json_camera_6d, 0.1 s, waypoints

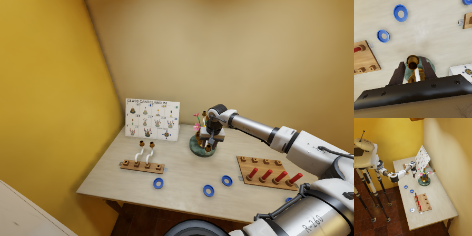R 170 156 638, -1 79 61, -99 -8 9, 42. Base. Camera 1486, 0 -79 -62
{"arm": {"position": [0.170, 0.156, 0.638], "rotation": [-0.118, 0.610, -0.784, -0.993, -0.077, 0.089], "gripper": 0.042}, "base": [0.000, 0.000, 0.000]}

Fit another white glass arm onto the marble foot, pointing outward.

{"arm": {"position": [0.170, 0.149, 0.632], "rotation": [-0.117, 0.604, -0.788, -0.993, -0.080, 0.086], "gripper": 0.042}, "base": [0.000, 0.000, -0.001]}
